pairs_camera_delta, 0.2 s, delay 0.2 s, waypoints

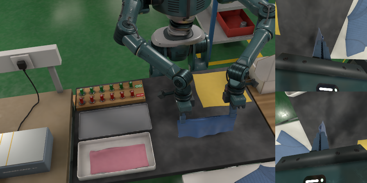R 188 119 1182, 9 79 60, -10 -59 80, 3. L 397 94 1185, 9 80 60, 9 59 -80, 3. Base. Camera 1097, -7 -69 -72

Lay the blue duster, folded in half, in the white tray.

R: position x=-59 y=+15 z=-28 rotation rx=-13.6 ry=+1.6 rz=-0.1 grip=-3 | L: position x=-62 y=+13 z=-28 rotation rx=-13.7 ry=+1.9 rz=-0.4 grip=-3 | base forward=+0 left=+0 turn_left=+0.0
